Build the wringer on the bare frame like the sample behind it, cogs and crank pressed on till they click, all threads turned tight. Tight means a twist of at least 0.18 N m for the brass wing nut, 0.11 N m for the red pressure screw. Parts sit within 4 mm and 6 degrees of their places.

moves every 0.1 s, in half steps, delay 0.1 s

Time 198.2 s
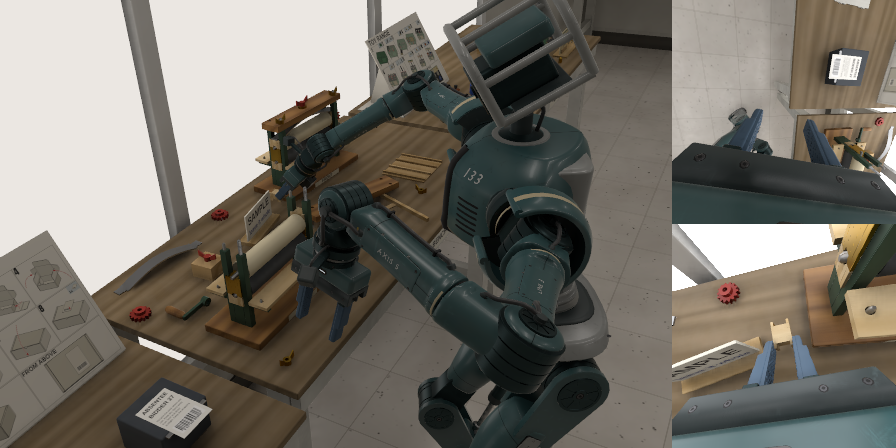C531 R451734682444576532549499587024e551660669 L484677458477597501425482564058e547646407

R500388498
R500378498
R500376498498498498500e514478501
R498376489e504474499
R497382475500500500500
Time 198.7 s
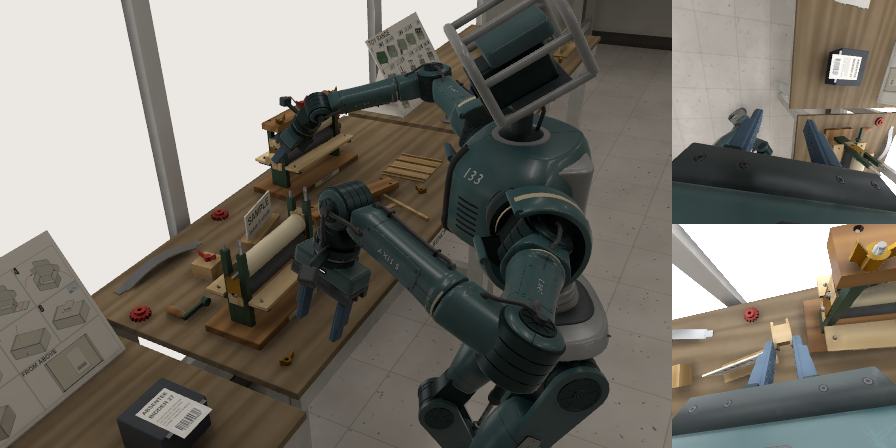C531 R451702681444577532549500587024e557654670 L484677458477597501425482564058e547646407

R494408442
R490436410
R488464387
R488488377
R489500375500502500500e444470476
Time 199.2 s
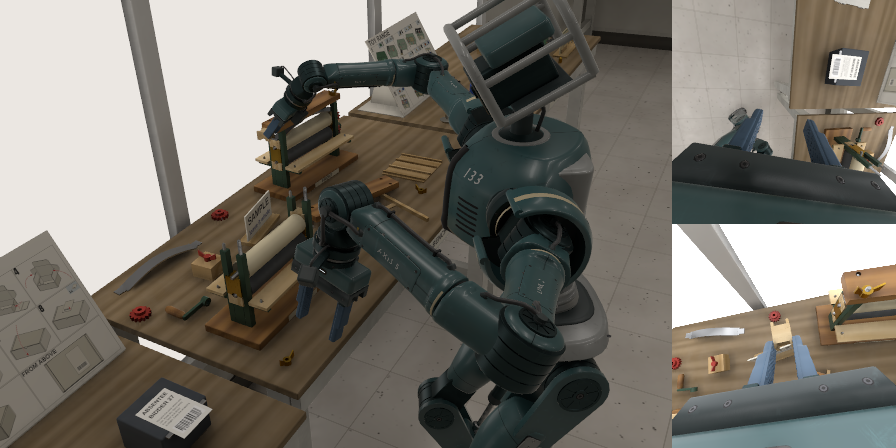C531 R449683659444576532549499587024e549649667 L484677458477597501425482564058e546646407

R489502373
R489500375
R489502373
R489500371500500500500e423468446
R489500373e423466435
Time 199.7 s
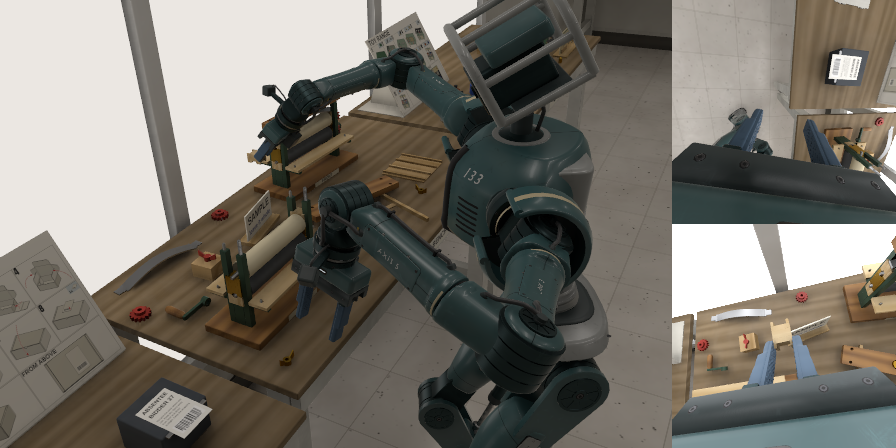C531 R446683624444576532550500587024e530641656 L484677458477597501425482564058e546646407

R489500375
R489500375
R487500373500502500500
R487500373e434482403
R489500373e443484399
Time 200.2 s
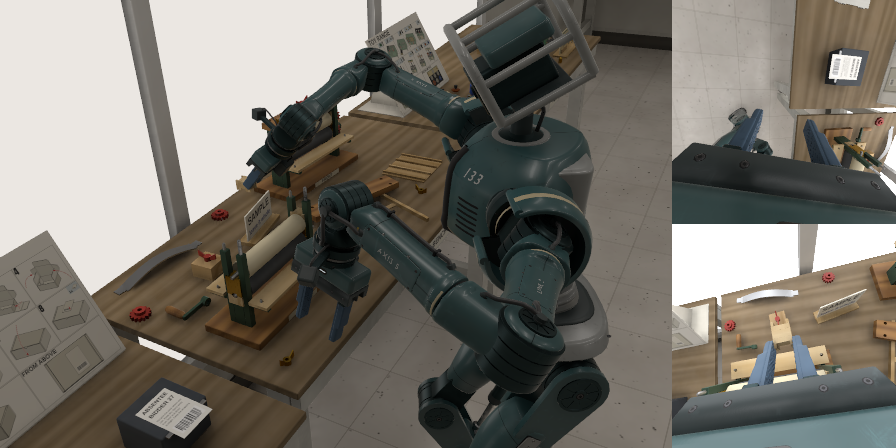C531 R443683589445576533551500586024e510635633 L484677458477597501425482564058e546646407

R491500376e452492396
R491500376e459498392
R489498382e469500394
R491500404
R494500431498500502500
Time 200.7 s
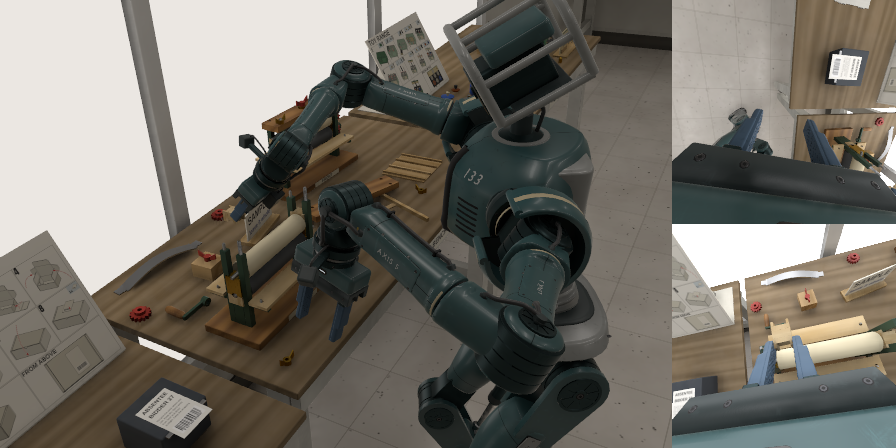C531 R441683556445577533551500586024e500634605 L484677458477597501425482564058e546646407

R496500460
R498500481
hold
hold
hold
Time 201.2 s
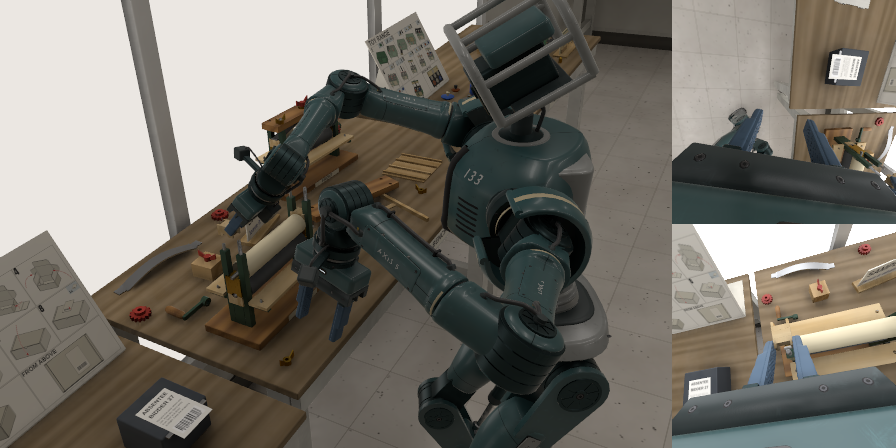C531 R440683548444577532551501586024e499635600 L484677458477597501425482564058e546646407

hold
R500518500
R502536500502500498500
R502544500
R500538500
R500526500
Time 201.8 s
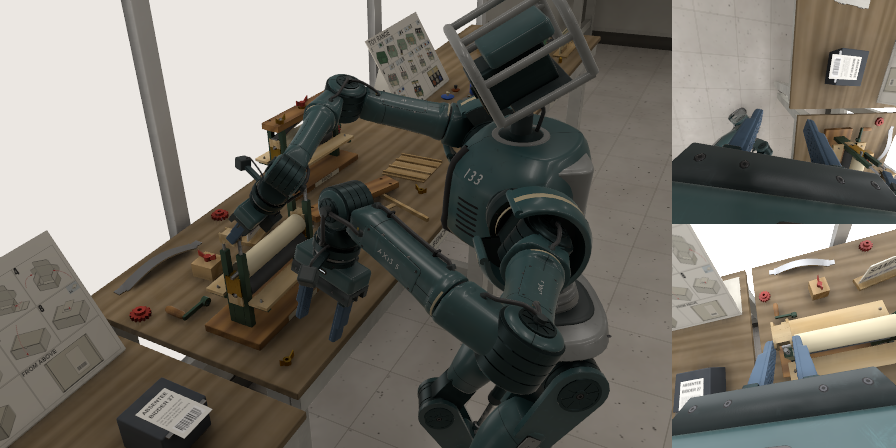C531 R440691548445577533551500586024e498639599 L484677458477597501425482564058e546646407

R500514500
hold
hold
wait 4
R502502500
R502504500498500502500
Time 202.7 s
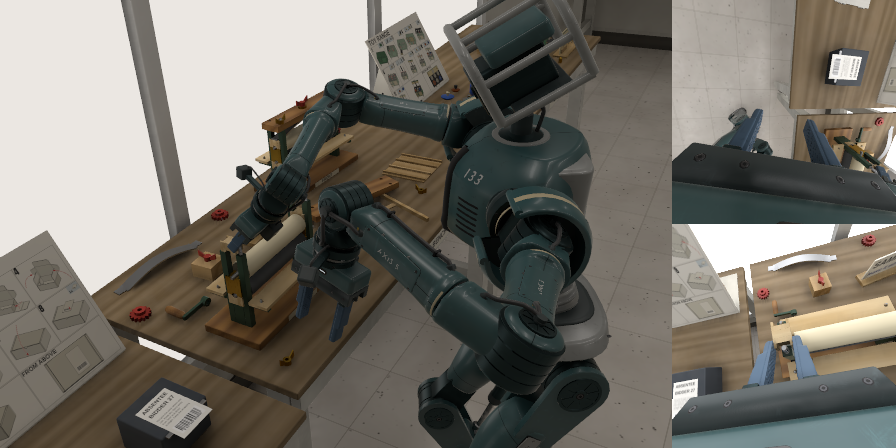C531 R440693548445577533551500586024e497640599 L484677458477597501425482564058e546646407

R500506502
R500508500
R500510500
R500508500
R500504500
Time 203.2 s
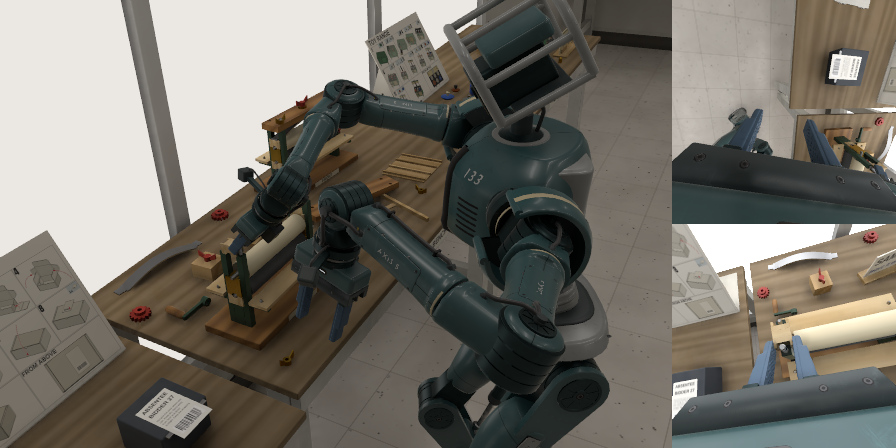C531 R440695548444577532551501586024e497641600 L484677458477597501425482564058e546646407

hold
hold
R498518498
R498536498
R498544498
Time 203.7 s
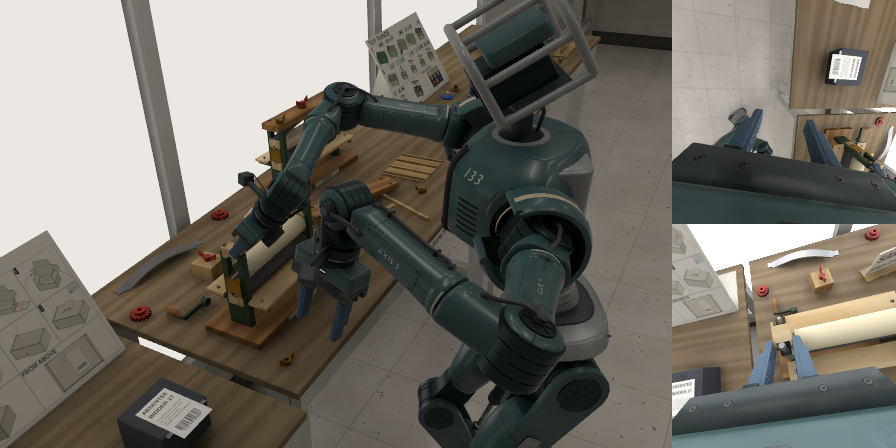C531 R440700548445577532551501586024e497643599 L484677458477597501425482564058e546646407

R500542500
R500532500
R500522500
R500514500
R500510500
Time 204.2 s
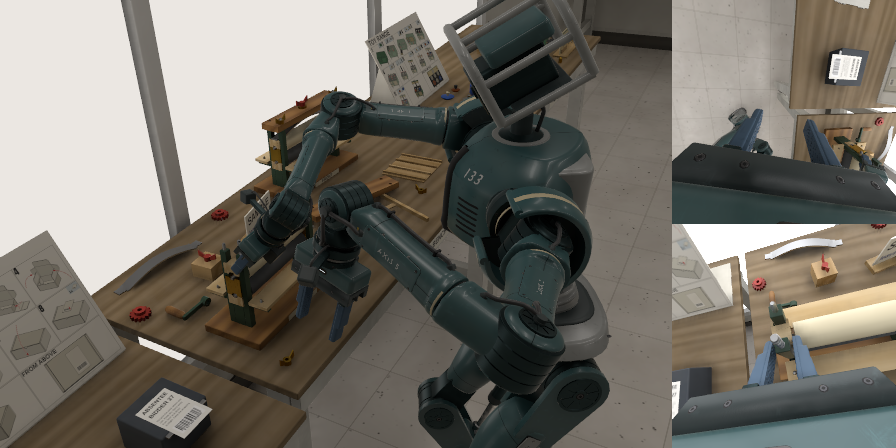C531 R440707548445577532551501586024e496647599 L484677458477597501425482564058e546646407

hold
hold
hold
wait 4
R500498500500500500513
hold
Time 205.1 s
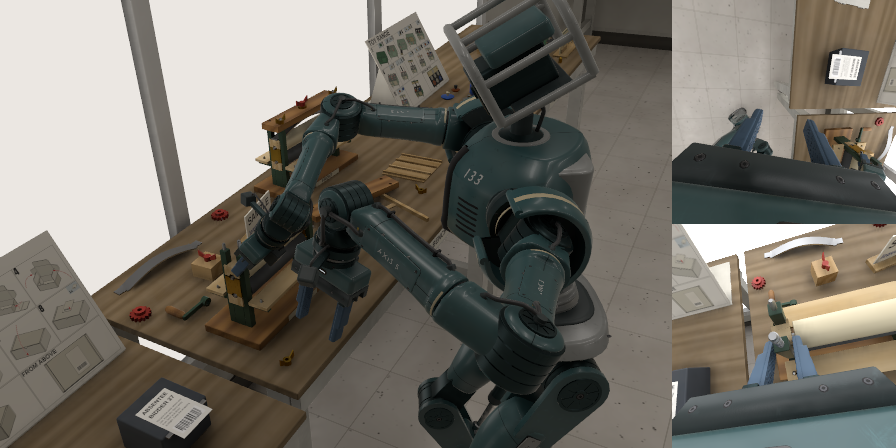C531 R440708548445577532551501586025e496647599 L484677458477597501425482564058e546646407

hold
hold
R505492497
R517476489
R523454486
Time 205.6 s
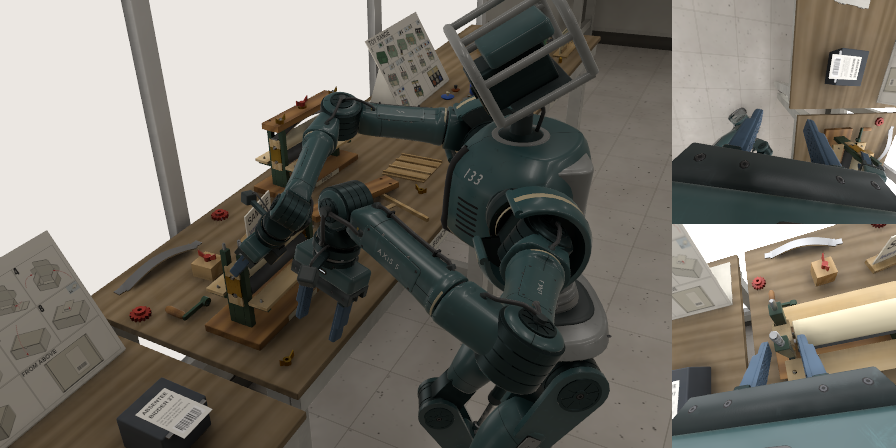C531 R442705547445577532551501586037e496646599 L484677458477597501425482564058e546646407

R518436489
R509436496
R502448498
R503464507497500504516e508474512
R506472520493498513500
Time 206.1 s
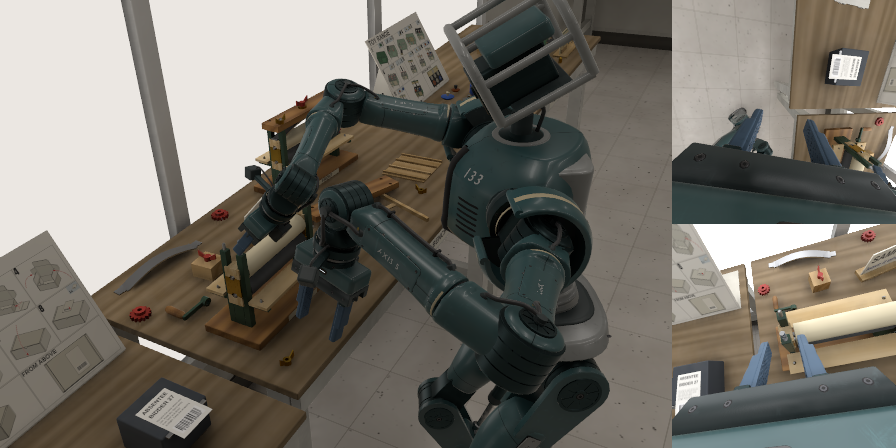C531 R444691546444576531551502586038e498638600 L484677458477597501425482564058e546646407

R511470537487496526500
R516460554480496539500
R523448570476496546500
R531440586474494548500
R541452598484494529500
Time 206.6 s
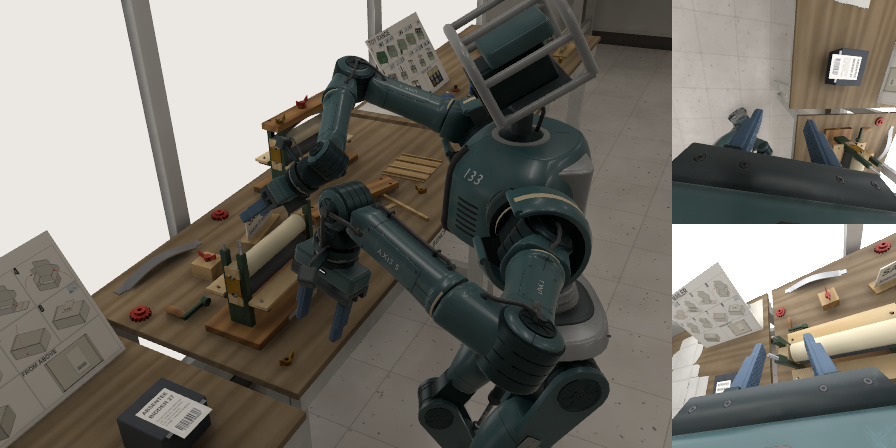C531 R450678562418556515540536584053e507634627 L484677458477597501425481564058e547646407

R551472610501494496500e578494616
R554492615517494467500e582492596
R558504618527494448500e581494582
R559510620526492444500e580504569
R560510618518492451500e581516565
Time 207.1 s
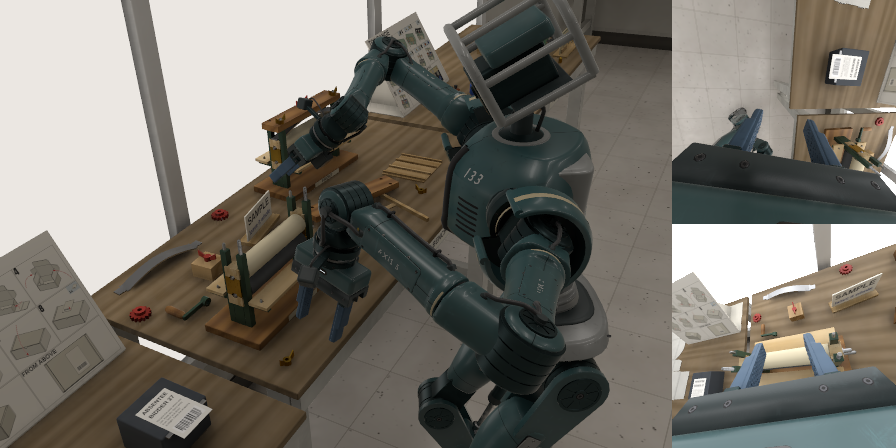C531 R464675594434573519541514590053e529633653 L484677458477597501425481564058e547646407

R559508620511494455500
R558506618506494460500
R556506616503492466500
R558506616500492469500
R551504602497492475500
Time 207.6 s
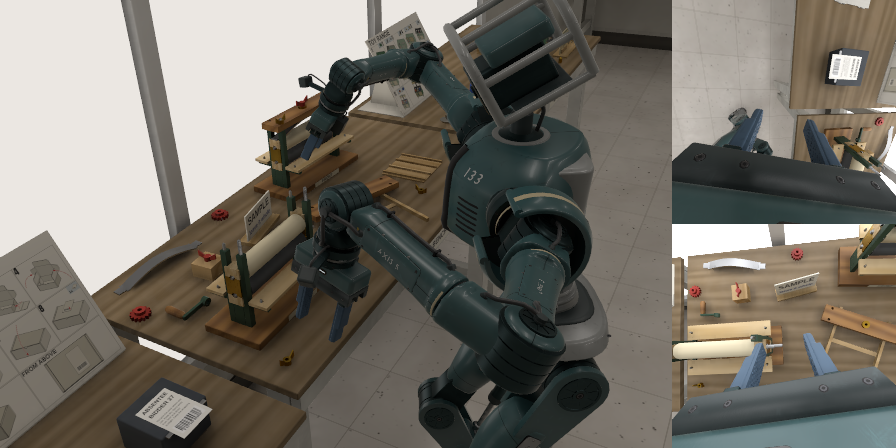C531 R480677627461590520537495593053e553645668 L484677458477597501425481564058e547646407

R537502577498494481500
R525500550498498487500
R513500527500500492500
R506500511
hold
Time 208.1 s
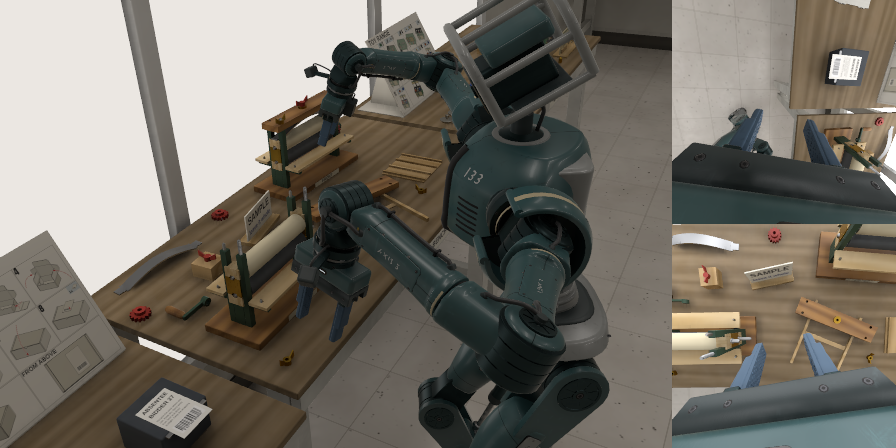C531 R487677640471594518533493594053e561651670 L484677458477597501425482564058e547646407

hold
R498500500
hold
B501499503
B502499513
B505499528
B508498542
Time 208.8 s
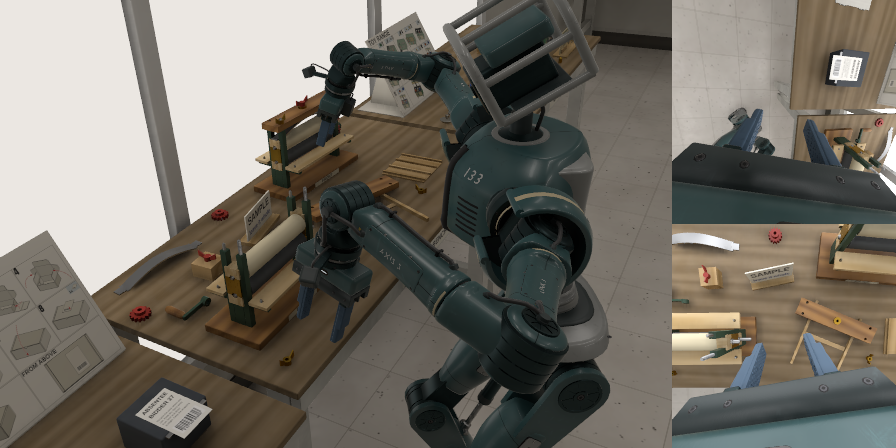C531 R483677637470594517531492595053e554650670 L485677456477597501424482562058e551646406

B510497553
B511497561
B512497569
B513497572
B513497571
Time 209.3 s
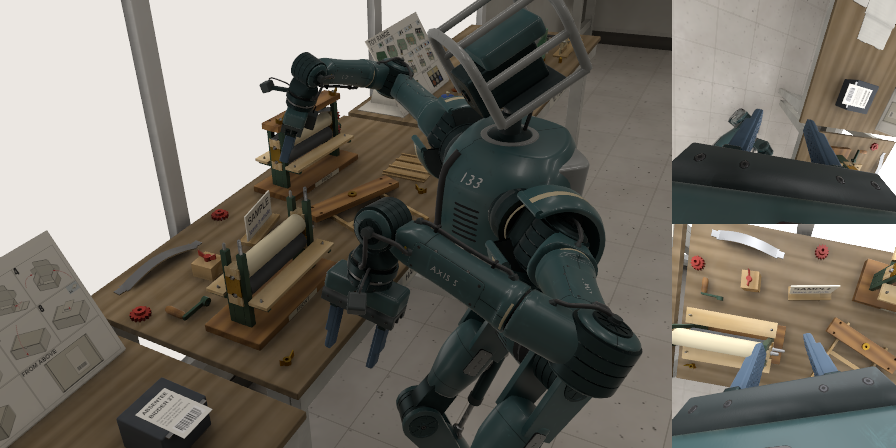C531 R457677613467594510509492599053e517650660 L500677437477597495412481543058e577646403

B512497567
B511497560
B509497551
B507498541
B504499526
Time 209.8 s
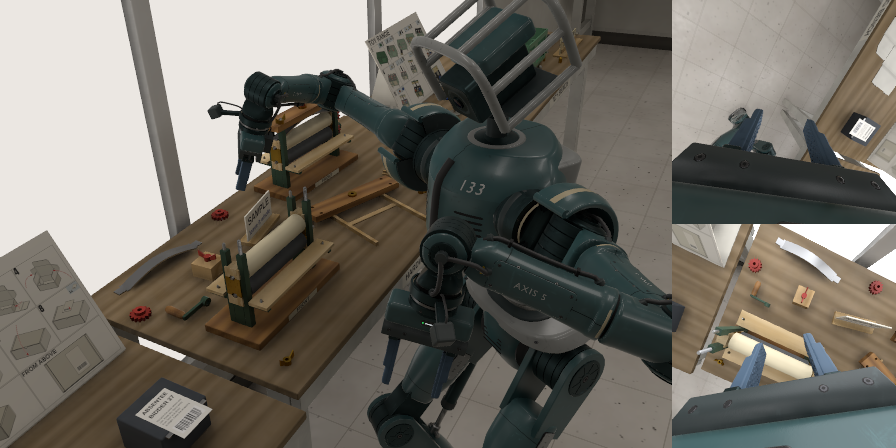C531 R437677583466594503486492599053e486650644 L519677422479597490404481522058e600646406

B502500512
B501499508
B502497516
B504496531
B506494546
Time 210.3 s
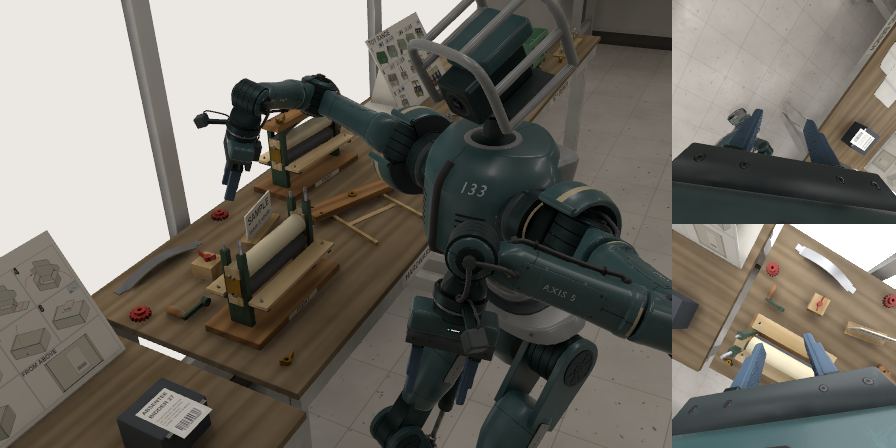C531 R432677574465594500479492598053e477650638 L525677419480597489403482515058e607646409

B508492557
B509491565
B509491569
B510491571
B510491570
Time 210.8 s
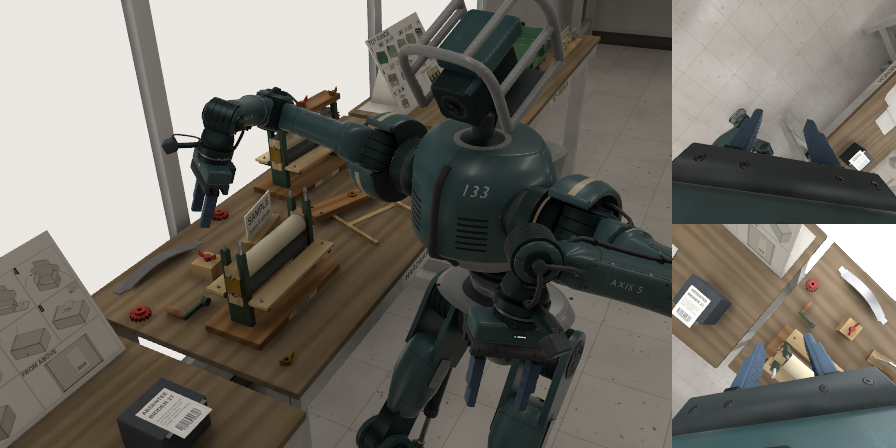C531 R421677542466594492457492590053e449650613 L548677413483597485402481492058e632646423

B509492566
B507493558
B506494549
B505495536
B503497522
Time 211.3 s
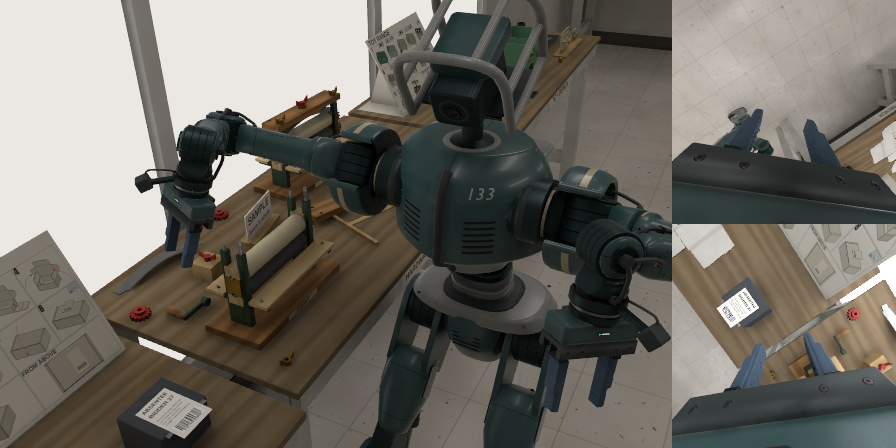C531 R418677510469594485438492578053e431650588 L571677412487597481406481471058e649646439

hold
hold
hold
hold
hold
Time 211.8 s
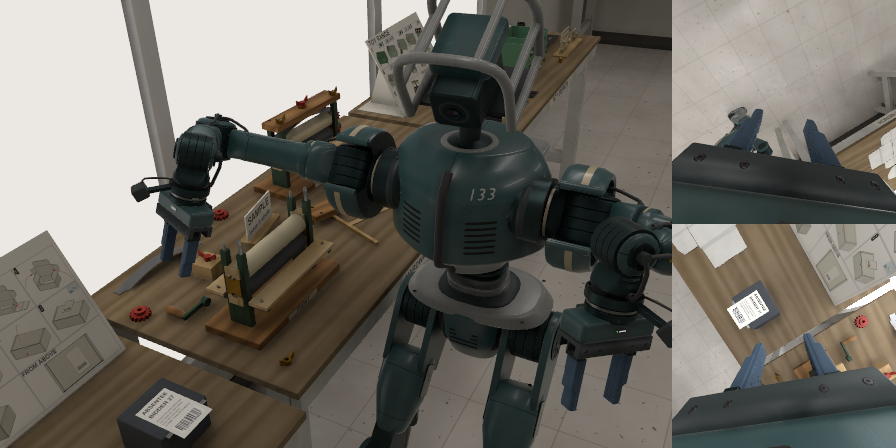C531 R418677507469594484436492577053e430650586 L573677412487597481407481468058e650646440

hold
R500498500 L500498500
R500490500e500490500 L500490500e500490500
R500474500e500474500 L500474500e500474500
R500460500e500460500 L500460500e500462500
R500450500e498456498 L500450500e498456500
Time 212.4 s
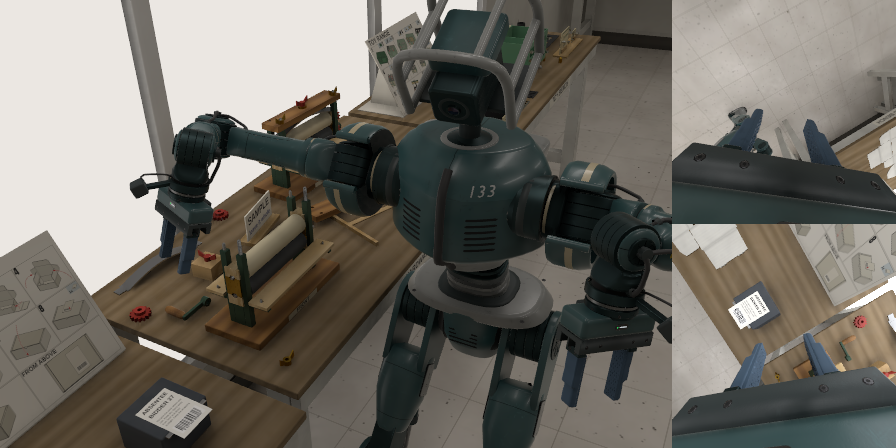C531 R418674506469594484436492577053e430648586 L573674412487597481407482468058e649643440

R500452500e498458498 L500452500e498456500
R500458500e500458500 L500458500e500458500
R500460500e500458500 L500460500e500460500
R500460500e500460500 L500460500e500460500
R500460500e500460500 L500462500e500460500
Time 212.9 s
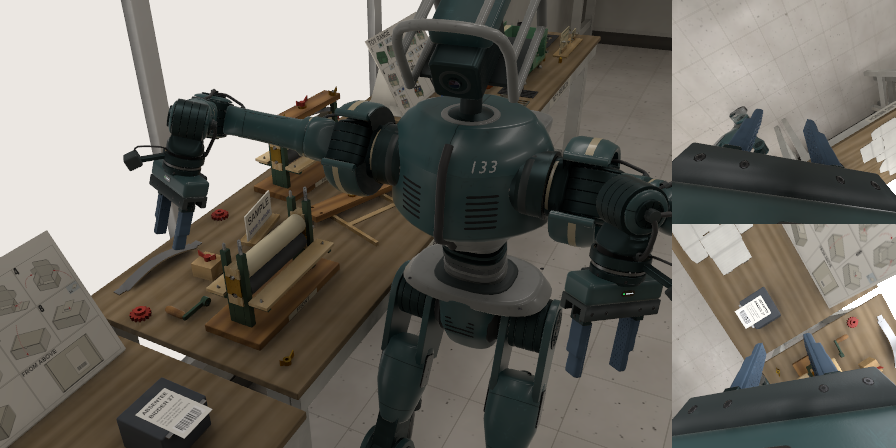C531 R418661506469594484436492577053e429634585 L573660412487597481407481468058e649629440

R500470500e502464502 L500470500e504464501
R500486500e501476504 Le504476503
hold
L500500500
L500498500
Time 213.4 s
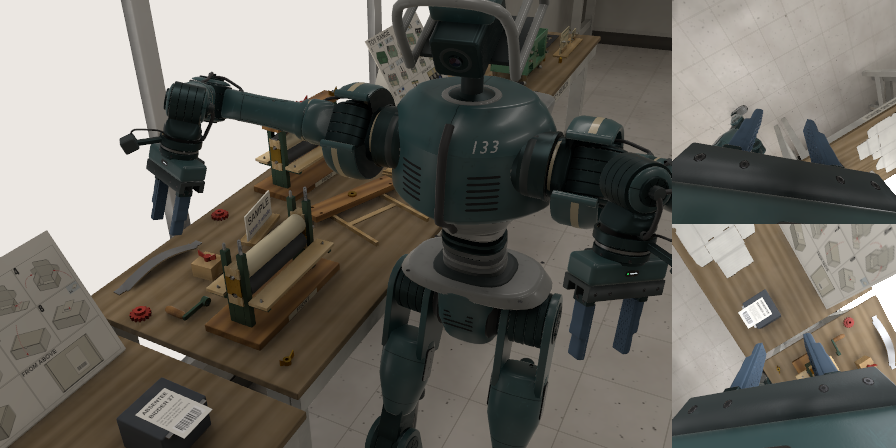C531 R418656507469594484436492577053e430629586 L573655412487597481407482468058e650624440

hold
hold
R482498511502498498500
R459500522505496495500
R433502537506494491500
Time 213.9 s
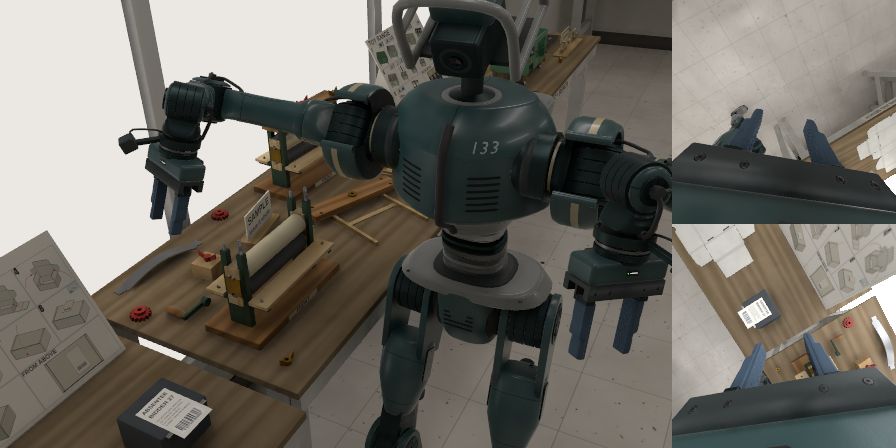C531 R416655508470594485435492576053e430630587 L573655412487597481407481468058e650624440

R412502551508492489500
R401500557508492489500
R396500560508494491500
R399500563507494493500
R402500572507494495500
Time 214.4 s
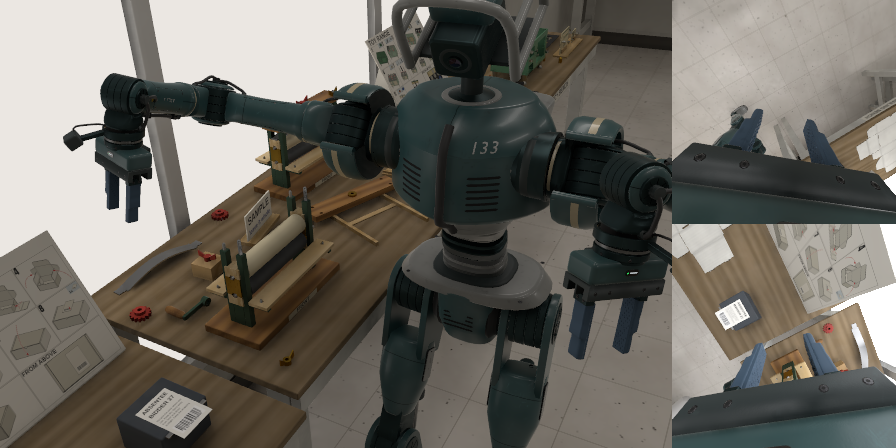C531 R391656523481598491430493571053e431632590 L573655412487597481407481468058e650624440

R412500582507496497500
R420500592506496499500
R429500600506496501500
R437502601505496503500
R444516605504496501500
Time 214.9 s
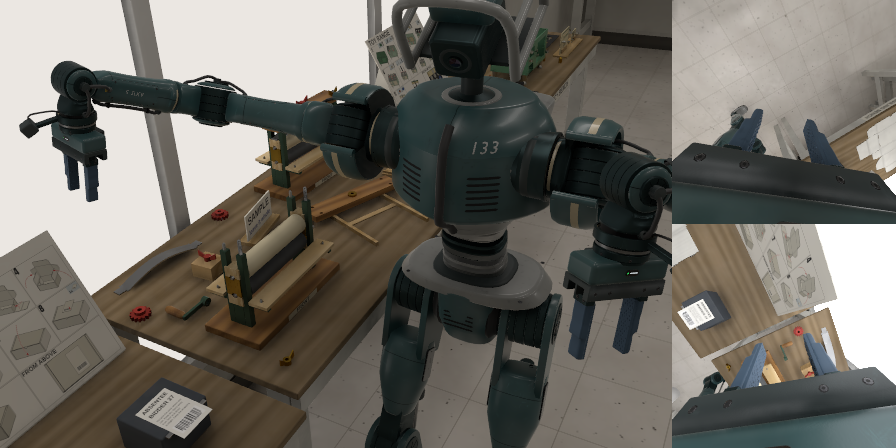C531 R368656547484599496426491567053e432633591 L573655412487597481407481468058e650624440

R450536604504496499500
R468562589504496499500
R482584578505496497500
R494600568505498495500
R501606557503498495500
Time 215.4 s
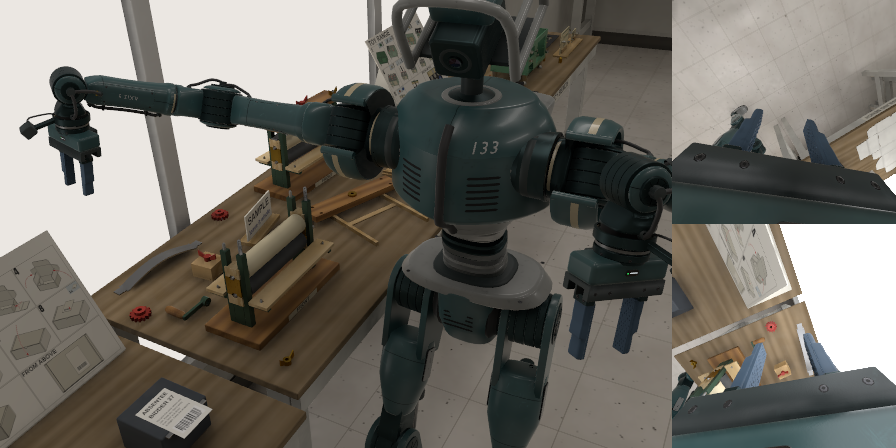C531 R359672572488599499424491564053e435638598 L573655412487597481407481468058e650624440

R506606552501498494500e517526526 Le500500498
R507606555501498494500
R506606552501498494500
R505608556502500492500
R506604552501500494500
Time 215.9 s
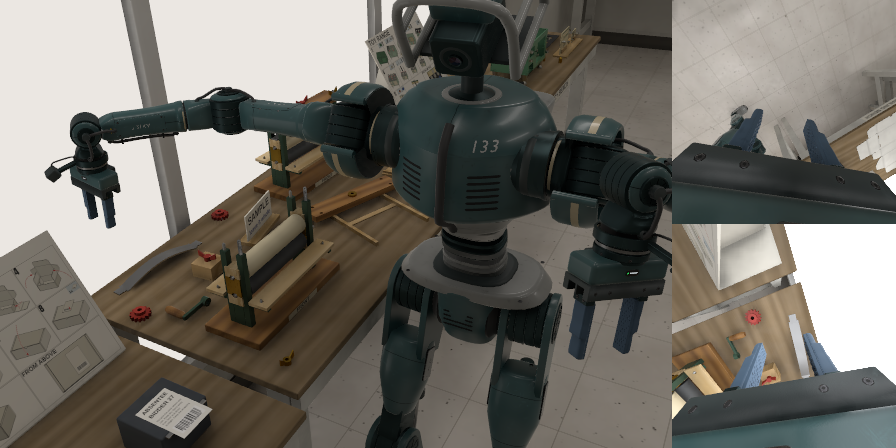C531 R361702588494600501422495562053e437642601 L573655412487597481407482468058e650624440

R504598550501498494500
R503580544
R499556533502500498500
R500536518
R498518508e492508480
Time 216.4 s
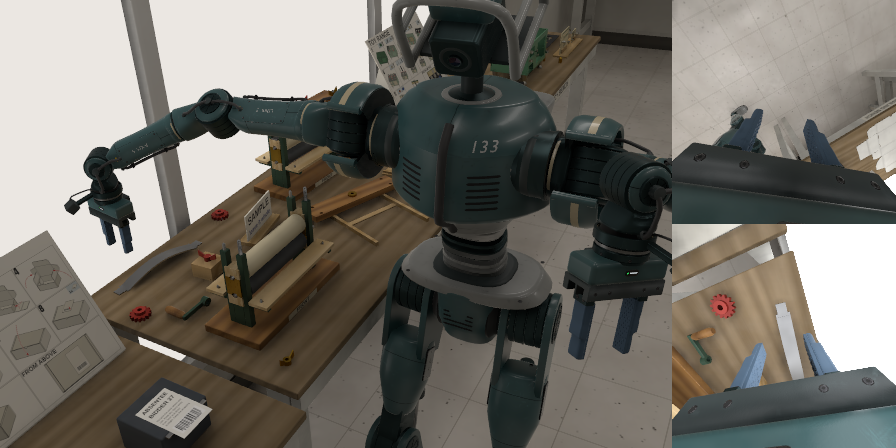C531 R362724599499600503421498561053e431640591 L573655412487597481407481468058e650624440

R500508502e499508494
Re500504498
R500500498
hold
hold
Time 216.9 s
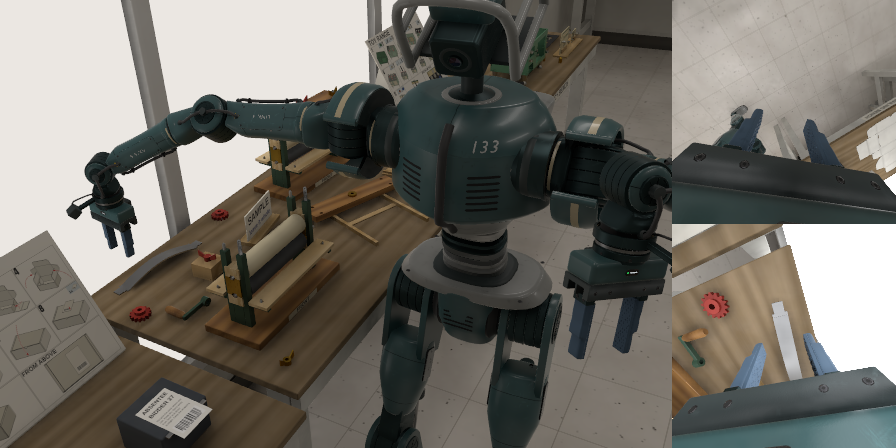C531 R362726600499600502421498561053e431641590 L573655412487597481407482468058e649624440

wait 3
R502502500
hold
hold
R517512518500498498500
R533524537
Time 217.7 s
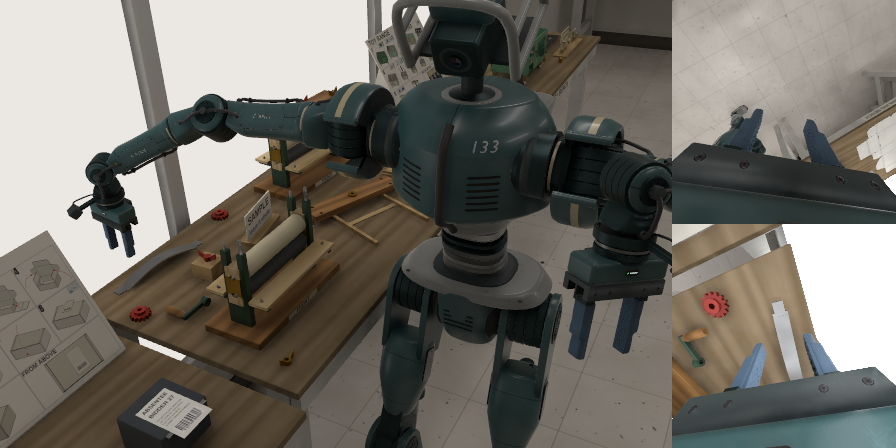C531 R363726600499600502421498561053e432641592 L573655412487597481407482468058e649624440

R543530552
R544532556498500500500e519496537
R542532555e512492521
R539534551e504494509
R526534532500498500500
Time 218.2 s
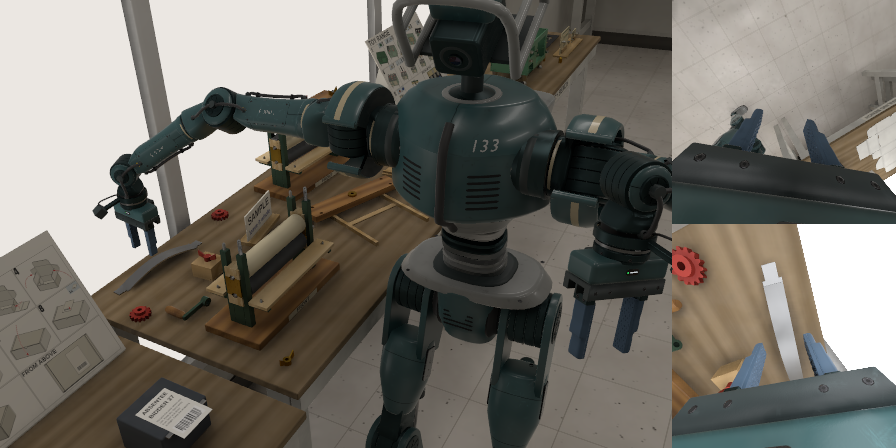C531 R374734614500600501420499561053e436640600 L573655412487597481407481468058e650624440

R509534514
R499532504e484522468
R500532502e489530473
R500524500e495526483
R500514500500500500460e499518494
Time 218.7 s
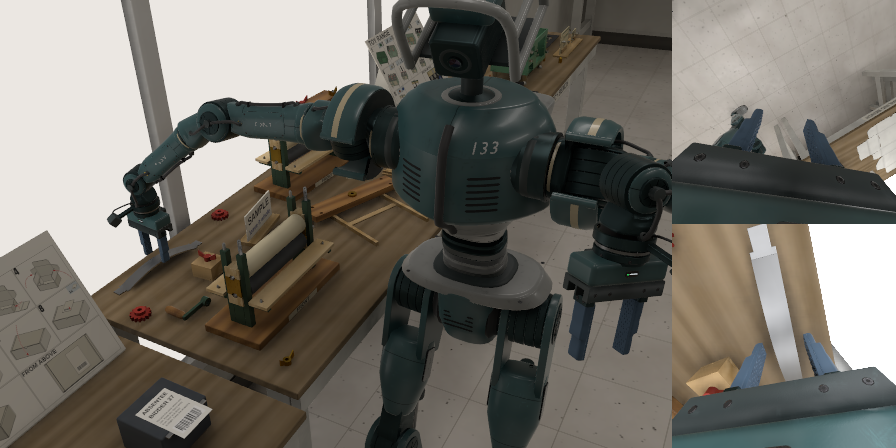C531 R377743618501600501420500560053e433645593 L573655412487597481407482468058e649624440

R502508502500500500460e502508498
R502502500500500500460
R500500500500500500460
R500500502502500500465
R500500502
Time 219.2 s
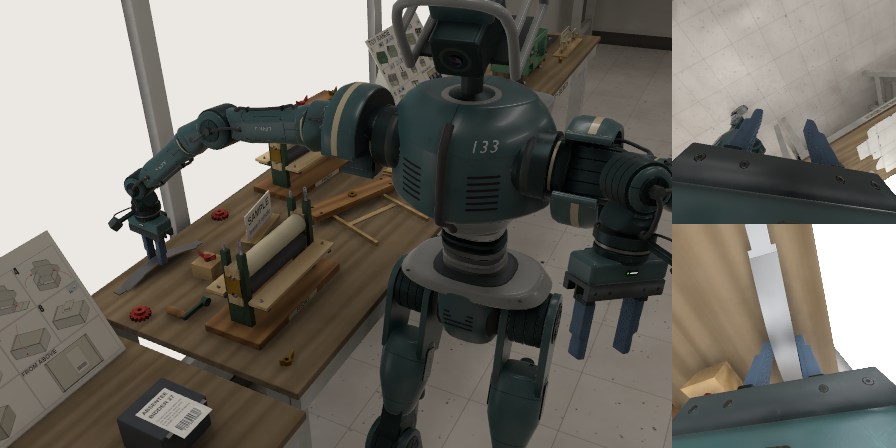C531 R377745618501600501420500560032e433646593 L573655412487597481407482468058e649624440

R500498502
R502484502
R502466500
R500460500
R500460500498502500500
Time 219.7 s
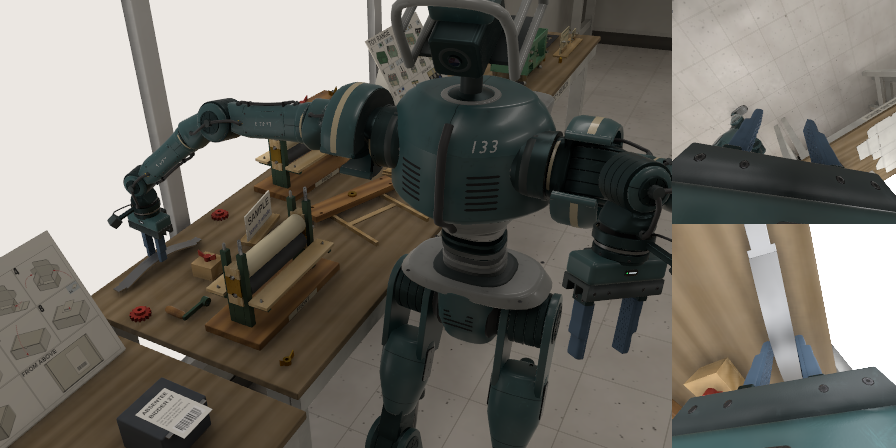C531 R377740618500600502420499560032e435641597 L573655412487597481407482468058e649624440

R500452498
R502434498
R502408498
R502384500
R502372502498500498500
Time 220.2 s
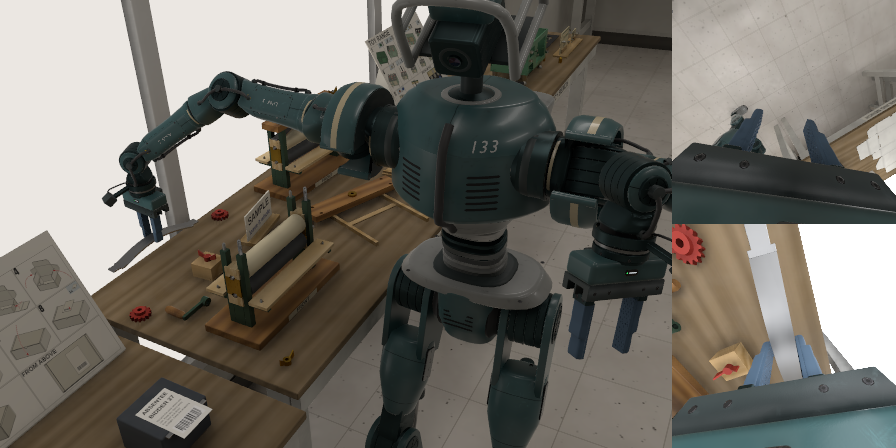C531 R377721617500600502420499560032e443629608 L573655412487597481407482468058e649624440

R500368500
R501370496
R504374489500498500500
R519386465500494500500
R536408436498488500500
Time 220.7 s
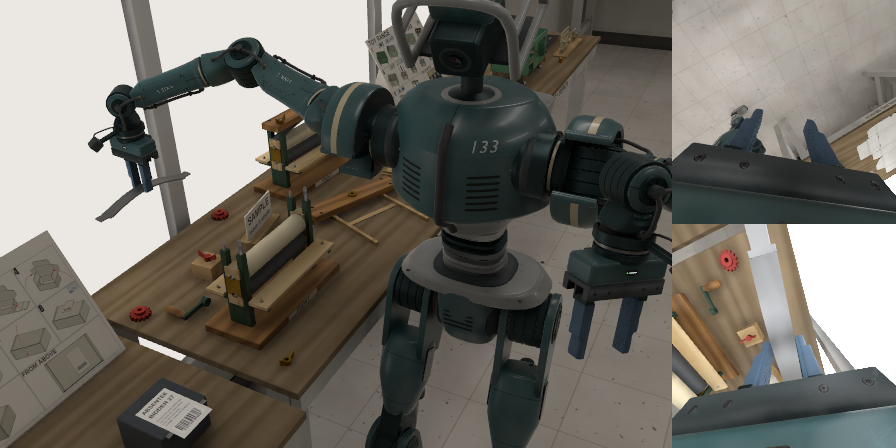C531 R377686616501600502420499560032e452614613 L573655412487597481407482468058e649624440

R549444412498484500500
R556476393498482500500
R562494386500482500500
R564500385500482500500e518482504
R565500383498482500500
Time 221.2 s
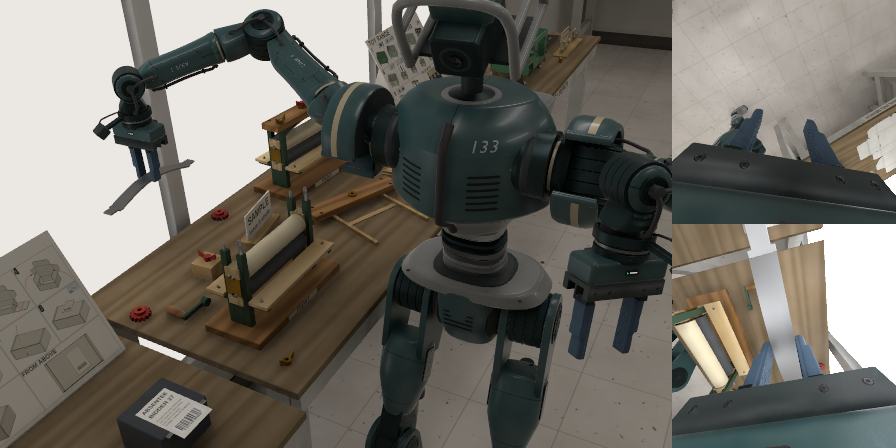C531 R392676589500600503411498546032e461604615 L573655412487597481407482468058e649624440

R565500383496480499500
R565500383498480498500
R564500385498482498500
R564502385498482498500
R564502385498480500500
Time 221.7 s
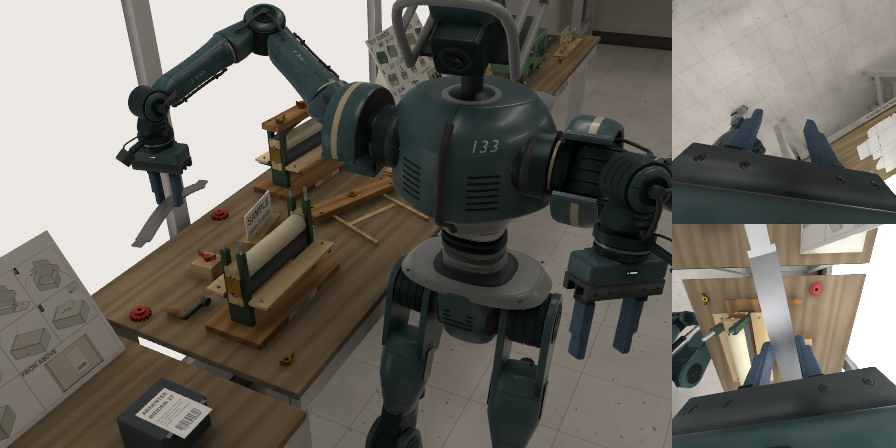C531 R410676558500600503404499529032e456603611 L573655412487597481407482468058e649624440

R564500385498480500500
R565500389498480498500
R558500408498482498500
R552500425498484500500
R548498436498486500500
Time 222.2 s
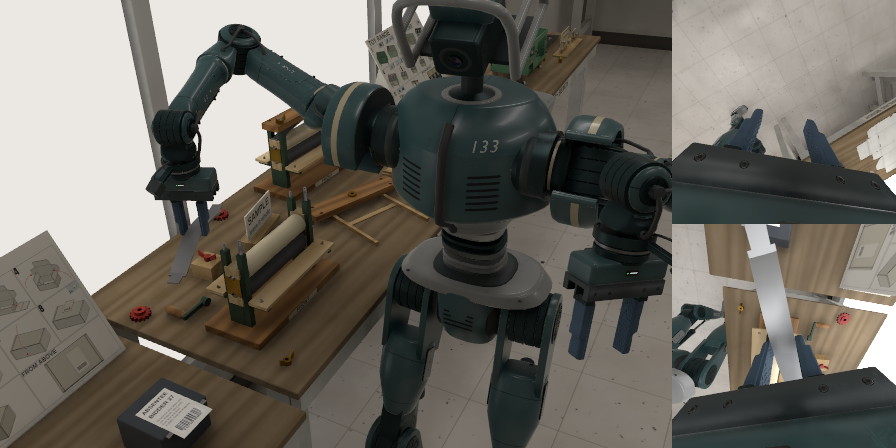C531 R425676531499600502401499513032e444610602 L573655412487597481407482468058e649624440

R546498444498486500500e455558458
R540498453498488500500e472518460
R541498457498488500500
R541496457498486500500
R549496451498484500500
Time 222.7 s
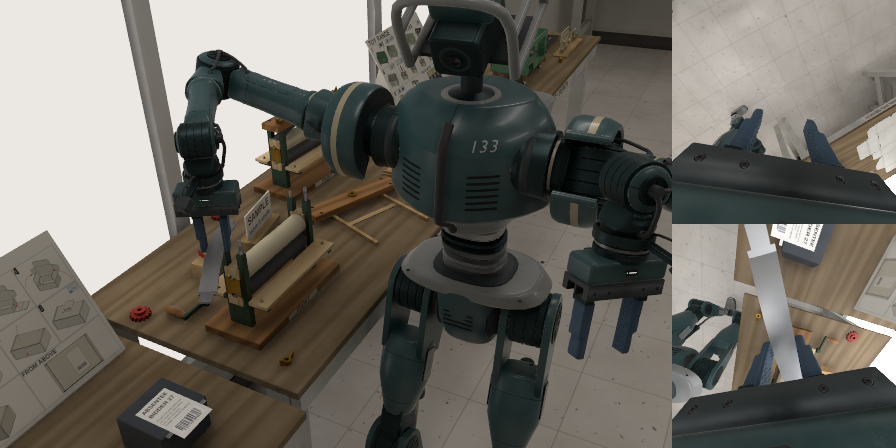C531 R437676517499600501400499501032e435617592 L573655412487597481407482468058e649624440

R568494434500478500500
R588494420500472500500
R597496414498470500500
R587498424498472500500
R550498455498484500500
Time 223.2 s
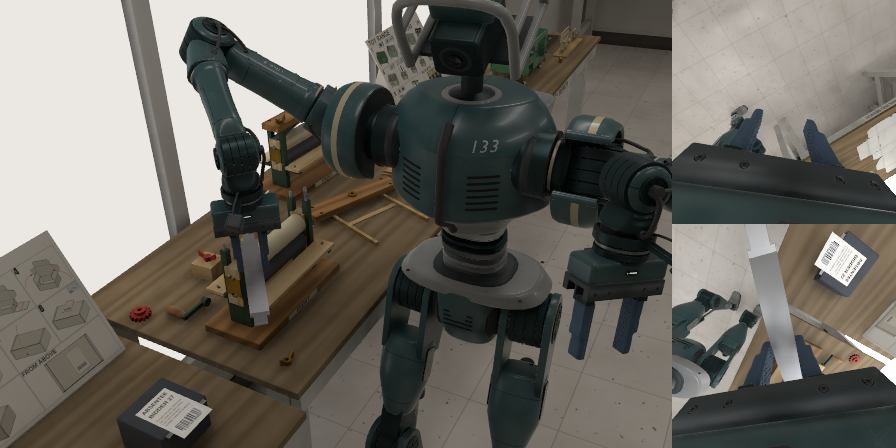C531 R457676499499600502402499479032e437594566 L573655412487597481407482468058e649624440

R515496485
hold
hold
hold
hold
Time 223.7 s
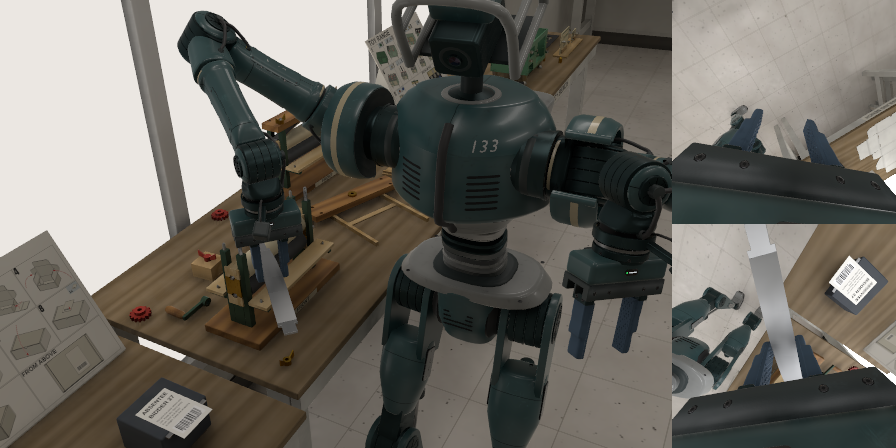C531 R464676493499600501404500472032e439591557 L573655412487597481407482468058e649624440

hold
hold
R540498463500486500500e500506449
R575502432500474500500e497518404
R565518444500480500500e493530415
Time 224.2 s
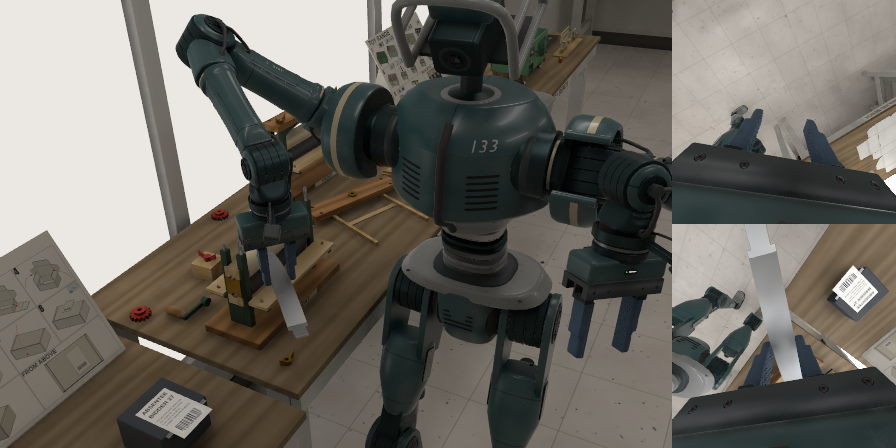C531 R472676486499600501407499462032e439592547 L573655413487597481407482468058e649624440

R532532472498490498500e488534451
R511528494e490526478
R502516500500500500500e496512491
hold
hold
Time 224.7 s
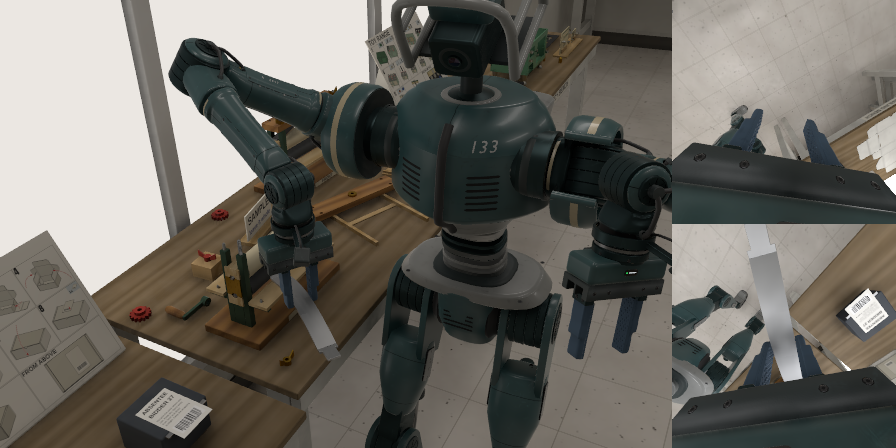C531 R476682482500600500409500459032e437597540 L573655412487597481407482468058e649624440

R500500500
hold
hold
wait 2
R502498502
hold
